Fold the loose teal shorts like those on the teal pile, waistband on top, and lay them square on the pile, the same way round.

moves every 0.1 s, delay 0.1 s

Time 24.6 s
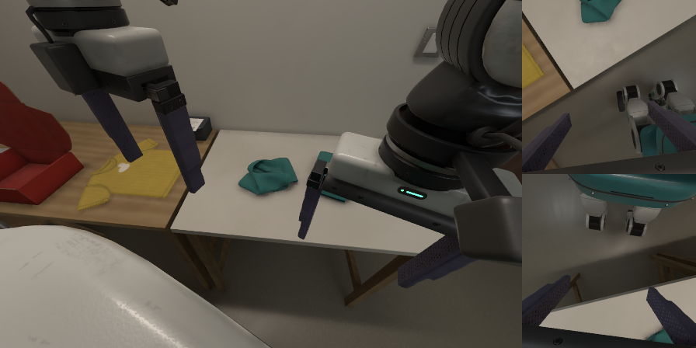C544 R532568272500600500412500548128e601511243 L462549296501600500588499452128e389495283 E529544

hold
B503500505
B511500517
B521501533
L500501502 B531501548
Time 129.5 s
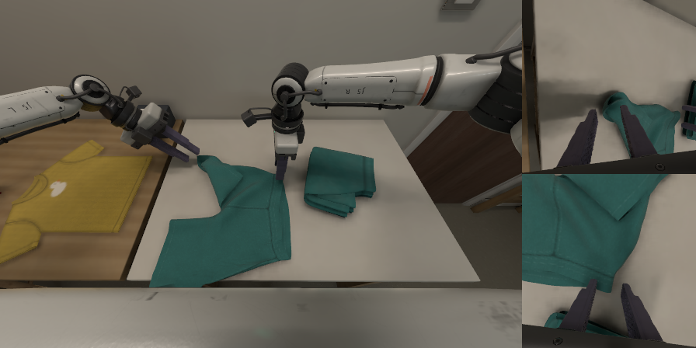C554 R514612327500600500501500600041e581528295 L447610342556582508581443512038e379538269 E500554

R500510500 L507508501e504501505
R500511500 L506508501e503500504
R500510500501500500500 L505509500e503502504
R500510500 L505507501
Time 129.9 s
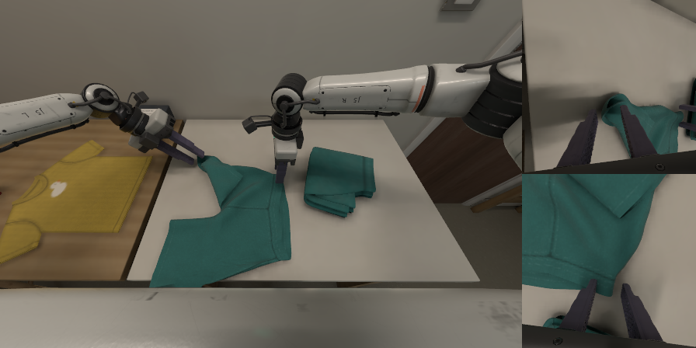C555 R514617327500600500501500600041e580530296 L450613342556582508581443511038e380538271 E500554

R500509500 L505508501
R500509500 L505508501
R500506500 L503505501
hold
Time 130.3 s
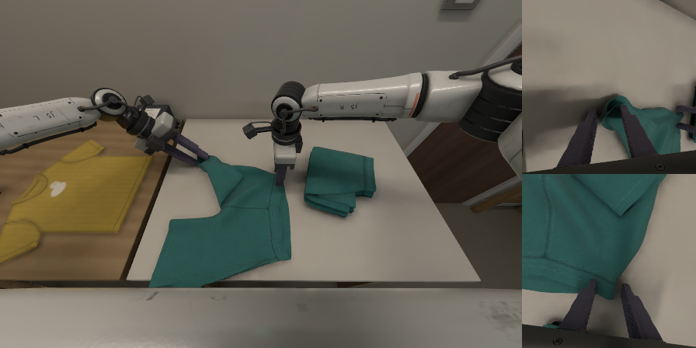C555 R515620327500600501501499600041e580532296 L452616342556582508581443511038e381539272 E500554

hold
hold
R499502500499500500500 L501500499
R499503500499499500493 L501500498499501499496
R499503500
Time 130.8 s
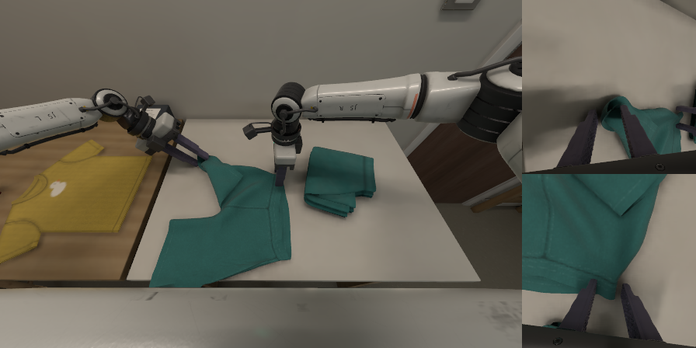C554 R514620327500600500501500600041e580532296 L452616342556582508581443511038e381539272 E500554

hold
hold
hold
hold
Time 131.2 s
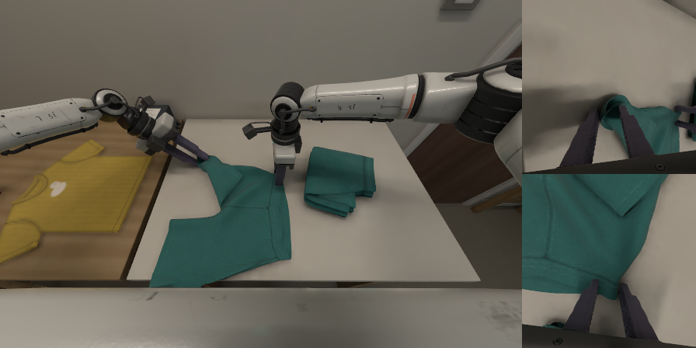C554 R514620327500600499500501600034e579533296 L452616342557582507581442511034e381540272 E500554

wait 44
R500503500500500500493 L500500500500500500492
hold
R500503501501500500493
hold
L500501501500500500490
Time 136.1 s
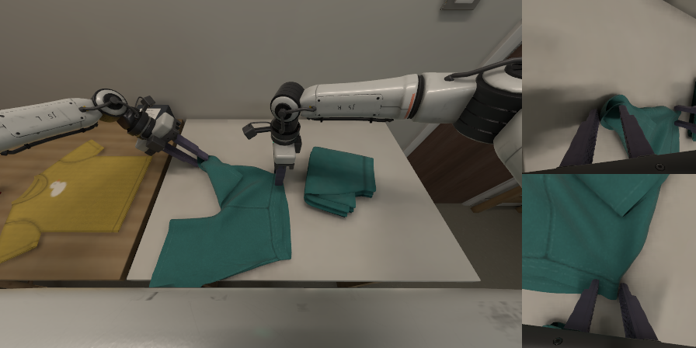C554 R514620327500600499500501600028e579533296 L452616342557582507581442511028e381539272 E500554

hold
L500501500500500500510
L500500500
hold
hold
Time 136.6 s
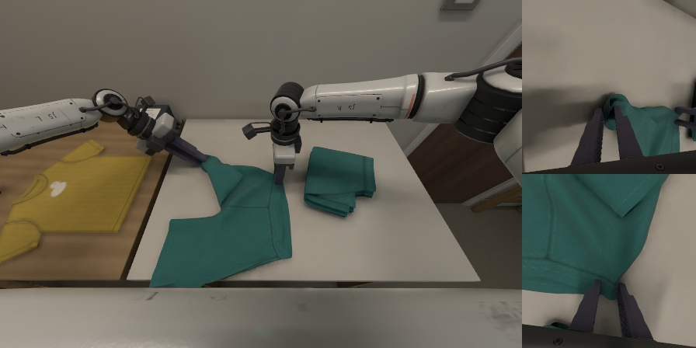C554 R514620327500600500500500600027e579533296 L452616342557582508581442511018e381540272 E500554

hold
hold
R500503500500500500494 L500500500500500500494
hold
hold
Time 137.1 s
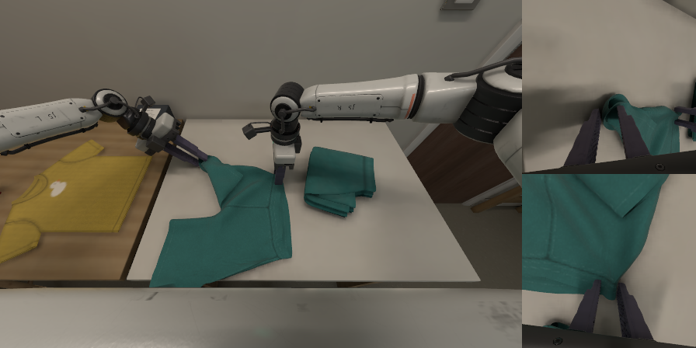C554 R514620327500600499500501600027e579533296 L452616342557582508581442511028e381539272 E500554

hold
R501503501
hold
R501503501501500500494 L500501501500500500493
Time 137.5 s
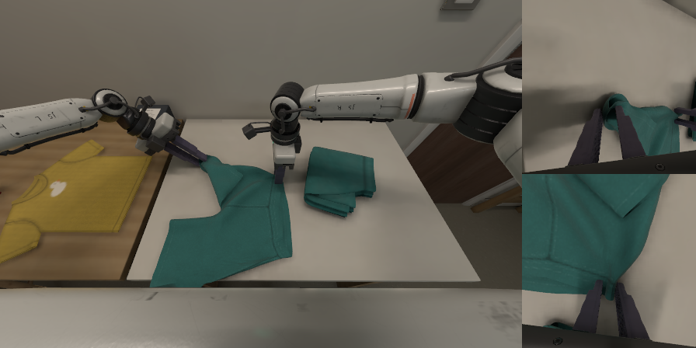C554 R514620327500600499500501600021e579533296 L452616342557582508581442511022e381539272 E500554

hold
hold
hold
R500503501500501500494 L500500500500500500495
hold
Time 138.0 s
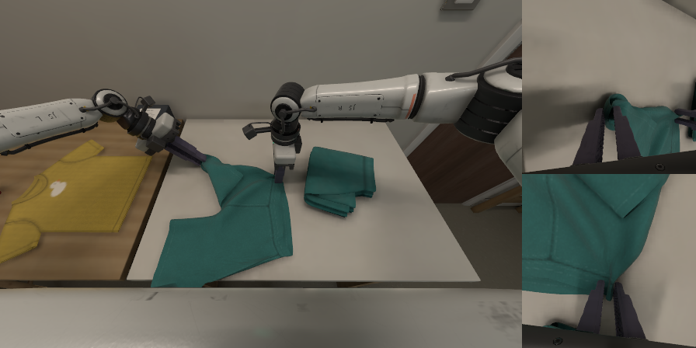C554 R514620327500600500499500600016e580533296 L452616342557582508581442511015e381540272 E500554

hold
hold
R501503500500500499496 L500500500500500500497
L500500500500500500497
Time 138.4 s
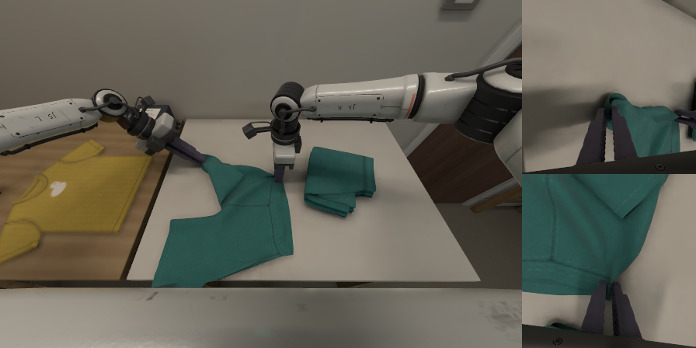C554 R514620327500600499500501600006e579533296 L452616342557582508581442511005e381540272 E500554

hold
L500501500500500500495
hold
hold
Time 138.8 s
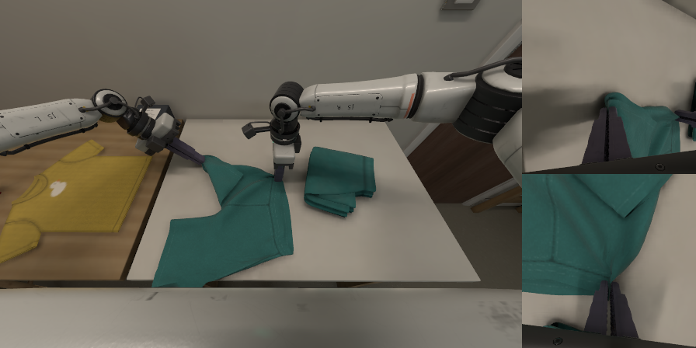C554 R514620327500600499500501600005e579533296 L452616342557582508581442511002e381540272 E500554

L500500501
hold
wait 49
R501501501500499500500 L499496501496496502500
R501499502 L498492502493492504500
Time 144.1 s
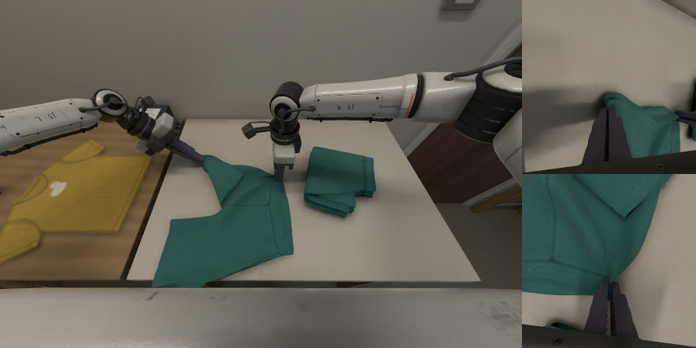C554 R514620327500600499500501600005e579533296 L452616342557582508581443512002e381540272 E500554

R501497503 L497490503492490504500
R500496504 L497490503493490504500
R500495504501500500495 L497490503493490504500
R500495503 L497491503492490504500
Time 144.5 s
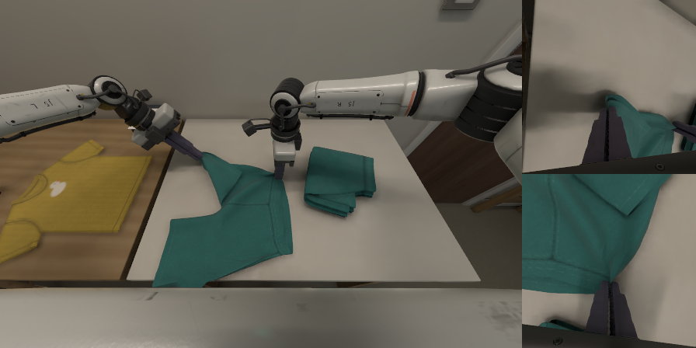C554 R514619328500600499500501600004e579532296 L451612343551586506581450530002e383536274 E500554

R500496503 L497491504492490504500
R500496504 L497491504492491504500
R500496504 L497493504492491505500
R500497503 L497494504493490505500
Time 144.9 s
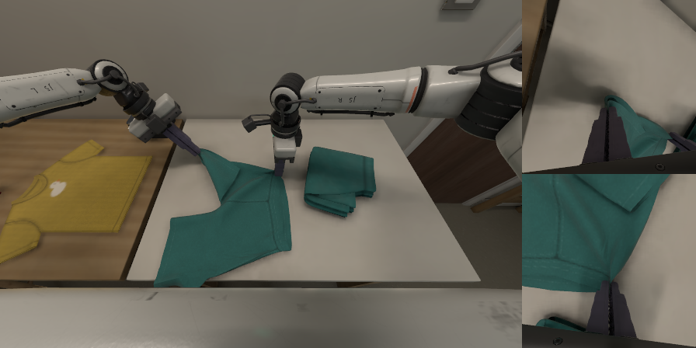C554 R514617330500600500499500600003e579531296 L449608344545589502579459547002e385532277 E500554

R500498504 L497495504494490504500
R500497504 L497494505495489504500
R500497504 L497495505495488504500
R500498504 L497496506496488504500
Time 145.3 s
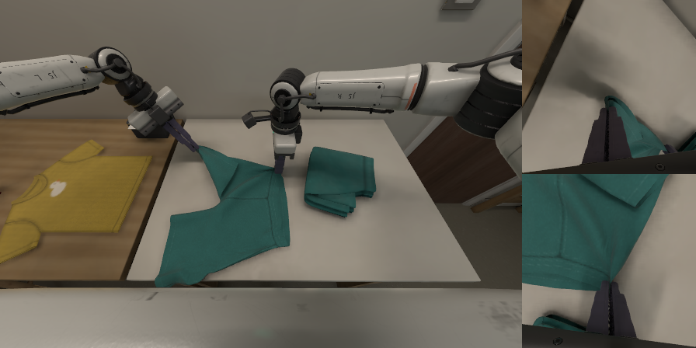C555 R514615331500600500500500600003e578531296 L448605346539592501572469562002e389529280 E500554

R500498504 L497496506497488503500e505491504
R499497505 L497496506497488503500
R499497505 L497495507497488504500
R500498505 L496496507496488504500
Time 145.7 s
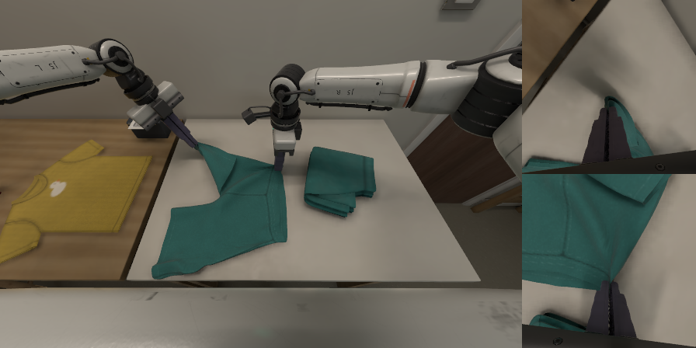C554 R514614333500600500500500600003e577530296 L447604349534594502561476576002e391526281 E500554

R500498505 L497496507496488504500
R500497505 L497496506497489504500
R500497505 L496497507497488504500
R500498505 L496497508497488504500
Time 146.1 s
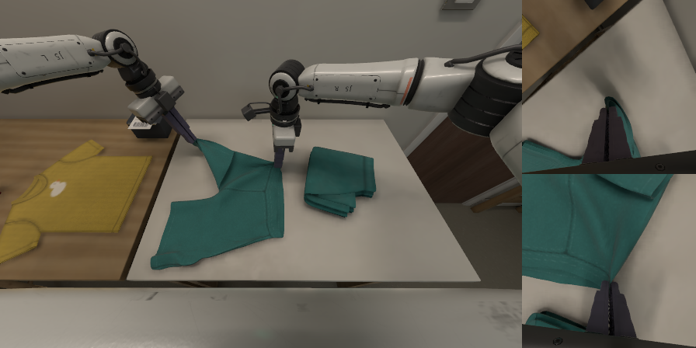C555 R514613336500600500500500600003e576530296 L445602352528596503548484586002e394523283 E500554

R500499505 L497497508497488504500
R499499505 L497497508497488504500
R499499506 L496498508497488504500
R499499506 L496498508497488504500
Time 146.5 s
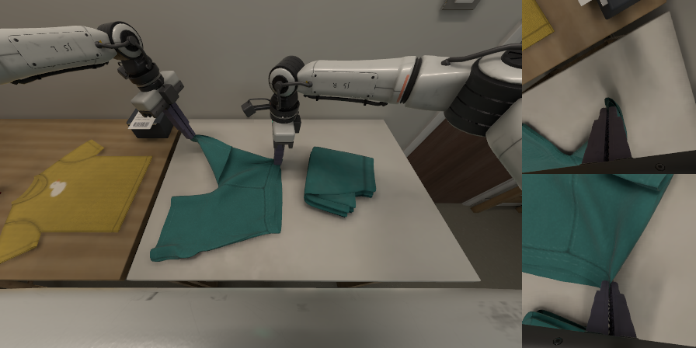C554 R514613338500600500500500600003e575530297 L444601355522598502532490594002e398522286 E500554

R500499506 L496498508496488504500
R500499506 L497499508496488504500
R500499506 L497500508497488504500
R500500506 L497500508498489503500
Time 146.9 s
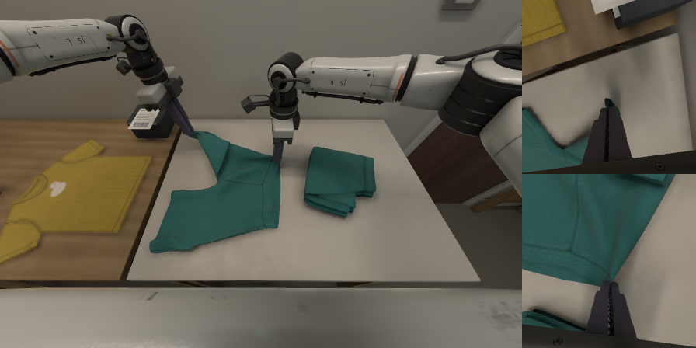C554 R513612341500600500500500600003e573531297 L443600359516599500515497599002e404521289 E500554

L497499505498493502500
hold
hold
hold
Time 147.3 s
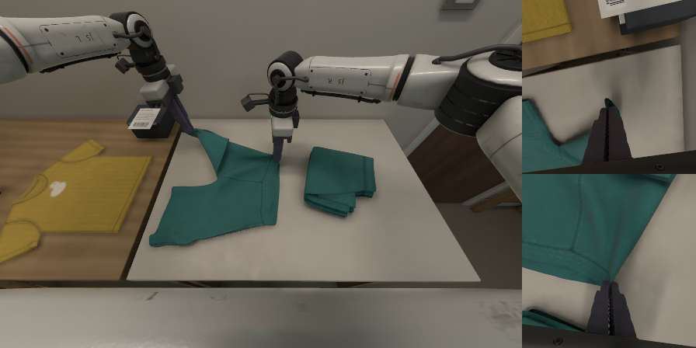C555 R513612342500600500500500600003e572531297 L442600361514599499507500600002e408521291 E500554

hold
L500500500
R500498500 L500498499501503501500
R500495499 L499494496502509501500
R500492498 L499491494503513502500
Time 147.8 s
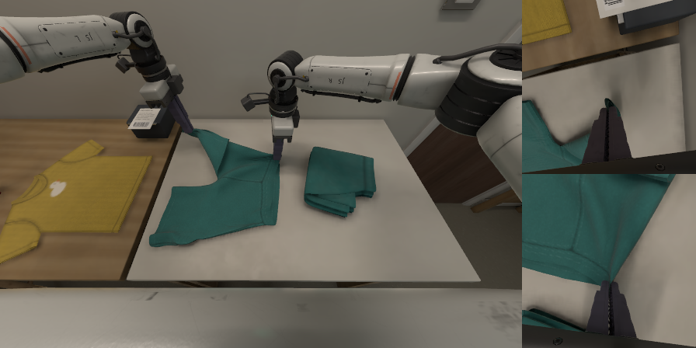C555 R513611342500600500500500600003e572531297 L442599360513599500510499599002e407521291 E500554

R500492497 L500490493503514502500
R499492497 L501490493503514502500e494489495
R499492497 L500491493502514502500
R499492497 L500491493502515502500
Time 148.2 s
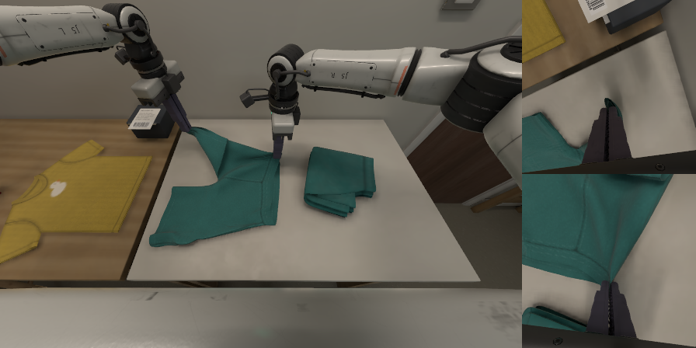C555 R513608341500600500500500600003e573529297 L442596357511599502531495595002e404518288 E500554

R499493497 L500491492503515501500
R500493496 L500491492503514501500
R500493496 L500492492502514502500
R499493496 L500493492502514502500
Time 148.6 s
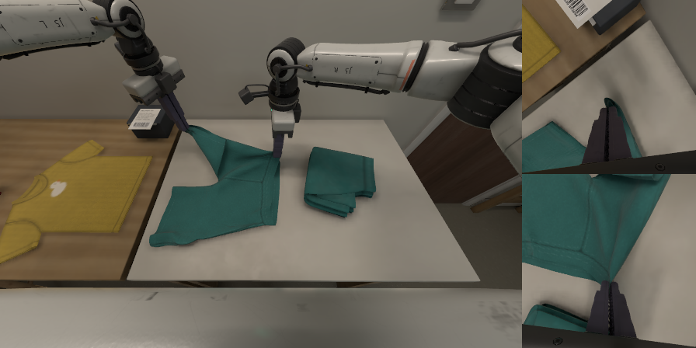C554 R513605339500600500500500600003e574527297 L442592354509600504551492586002e400515286 E500554

R499494496 L501492492503514502500
R499494496 L500493492503515501500
R499495496 L500493492502515501500
R499495496 L500494492502514502500
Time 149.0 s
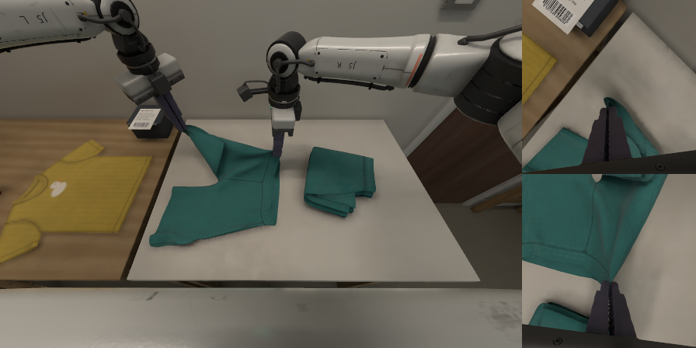C554 R512602337500600500500500600003e575525296 L442588350508599507571490570002e396513283 E500554

R500495496 L500494491502514502500
R500495496500501500500 L500495490502514502500
R499496495 L500496491501514502500e495495494
R499496495 L500496491501515502500
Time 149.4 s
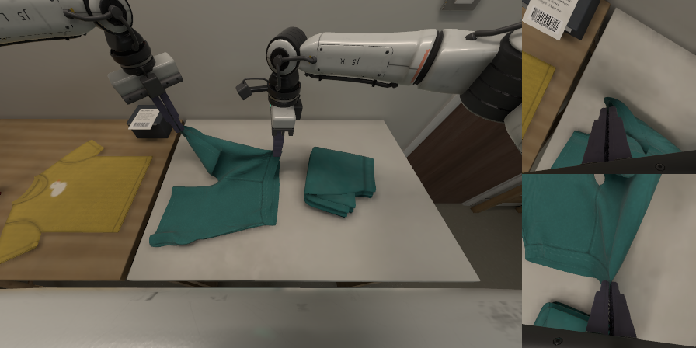C554 R512600335500600500500500600003e576524296 L442586346506599509583490555002e394512280 E500554

R500496495 L500496490500515502500
R499496495 L500495489500515502500
R499496495e501494499 L500495489500514502500
R499496494 L500496490500514502500
